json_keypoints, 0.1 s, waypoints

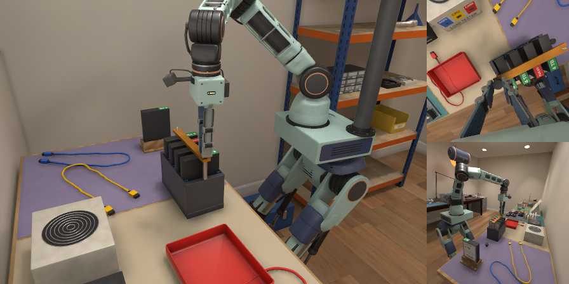R 474 203 207, 1 -1 -100, -8 -100 1, 23. Base. Camera 695 875 569, -30 -84 -44, -94 33 1
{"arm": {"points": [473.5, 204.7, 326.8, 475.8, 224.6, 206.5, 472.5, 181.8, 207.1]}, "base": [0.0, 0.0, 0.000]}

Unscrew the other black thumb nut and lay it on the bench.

{"arm": {"points": [473.8, 207.5, 325.7, 476.0, 232.4, 205.2, 471.4, 178.4, 206.2]}, "base": [0.3, 0.3, 0.000]}
